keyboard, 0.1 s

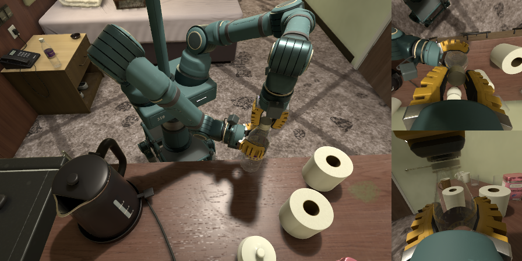R 197 535 375, 95 0 -32, -32 0 -95, 55. L 184 442 380, 0 100 0, 97 0 -23, 29. Camera 1622, -2 78 62, 100 2 0

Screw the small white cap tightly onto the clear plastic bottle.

R> x8 L> z13
